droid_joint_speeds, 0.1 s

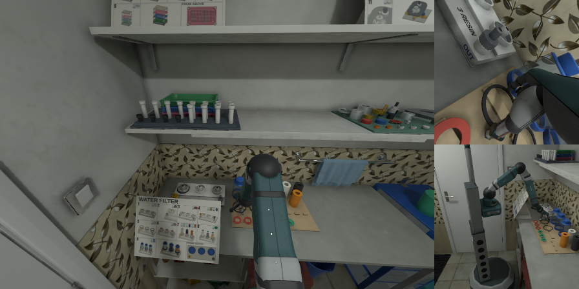R joints 17 47 114 -19 -17, 575 -156 28, -1 -18 -98, 100 -6 0, 56, tips 15 -2 124, 16 95 125, 6 43 72. Torso joints 731. Base. Camera 27 149 847, 83 -23 -50, -27 -96 0

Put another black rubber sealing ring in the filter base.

[-0.09, -0.33, 0.08, 0.25, 0.00, 0.44, 0.000, 0.000, 0.000, 0.000, 0.000, 0.000, 0.000, 0.000, 0.000, 0.000, 0.000, 0.000, 0.00]
